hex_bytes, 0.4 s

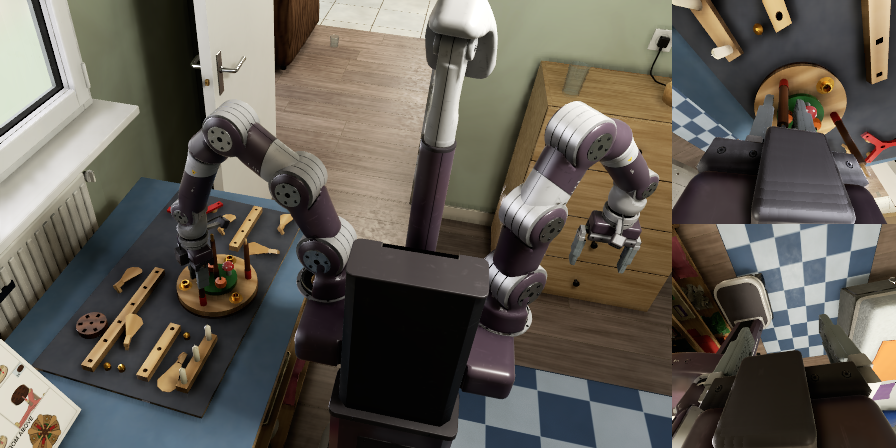R 632 857 916, 0 100 0, 98 0 -21, 94. L -289 1037 993, 0 100 0, -60 0 80, 30. Base. Camera 1166, 3 65 76, 100 -5 0

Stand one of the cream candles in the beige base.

80080080080080080000082B7DA4FB800800800AEB800800800
